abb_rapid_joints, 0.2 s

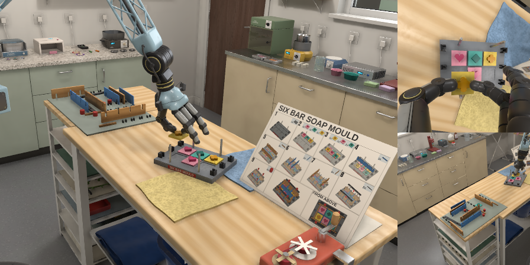R joints 31 42 -14 110 38 16 14, 588 -468 123, 23 -18 -96, -2 -98 18, 24, tips 0 -25 158, 30 95 176, 0 22 160, -30 94 176. Torso joints 627. Camera -442 -1201 681, 77 49 -40, 55 -83 5
MoveAbsJ [31.0,41.6,-13.9,109.6,38.5,15.7,13.9], vmax, fine, tool0;
g_MoveTo 24.1;
Set_thumb [0.0,-25.0,158.0];
Set_index [30.3,94.7,175.9];
Set_middle [0.0,22.4,160.4];
Set_ring [-30.3,94.2,176.1];
Set_torso [627.0];

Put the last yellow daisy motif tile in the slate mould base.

MoveAbsJ [31.8,42.0,-13.2,109.6,38.6,14.9,13.4], vmax, fine, tool0;
g_MoveTo 9.2;
Set_thumb [0.0,-20.0,156.0];
Set_middle [0.0,14.4,156.4];
Set_ring [-30.3,94.8,175.8];
Set_torso [627.9];
